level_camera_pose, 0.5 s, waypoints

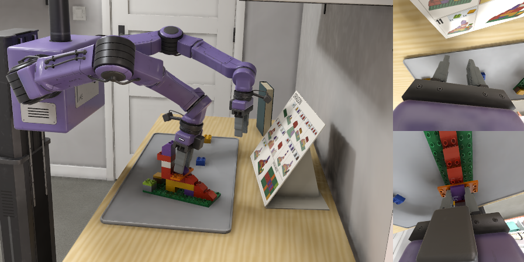R -27 559 1374, -17 98 8, -42 0 -91, 31. L 180 542 1688, 0 100 0, -43 0 -90, 42. Base. Camera 655, 1 31 95, 100 -3 0
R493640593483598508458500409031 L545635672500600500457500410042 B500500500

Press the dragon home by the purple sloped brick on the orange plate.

R493639593482598509458500409000 L545636672500600500457500410042
